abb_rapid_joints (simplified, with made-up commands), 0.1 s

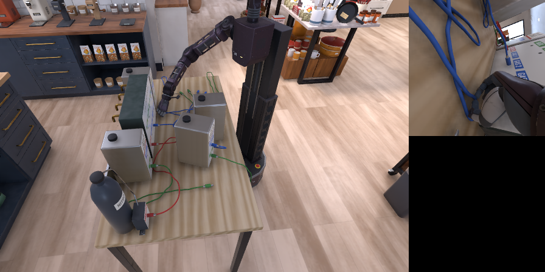R joints 45 34 -76 60 65 -16 -44, 588 -181 860, 42 -23 -88, 49 87 0, 0, tips 14 27 89, 16 44 90, 5 37 60, -8 34 53, -18 33 49. Torso joints 832. Base. Camera 933 955 1830, -36 -60 -71, -85 52 0
MoveAbsJ [45.3,34.2,-75.9,60.0,64.7,-16.3,-43.9], v10, fine, tool0;
g_MoveTo 0.5;
Set_thumb [14.3,27.2,89.2];
Set_index [16.4,43.9,89.9];
Set_middle [5.1,36.7,59.7];
Set_ring [-8.1,34.0,53.5];
Set_little [-17.8,32.8,48.6];
Set_torso [832.2];
Set_base [0.0,0.0,0.0];

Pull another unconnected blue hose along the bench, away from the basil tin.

MoveAbsJ [45.0,35.2,-74.8,62.2,62.0,-17.7,-41.6], v100, fine, tool0;
g_MoveTo 0.0;
Set_thumb [15.2,30.7,88.4];
Set_index [16.4,40.2,89.0];
Set_middle [5.1,36.7,57.7];
Set_ring [-8.1,34.0,51.5];
Set_little [-17.0,33.8,46.8];
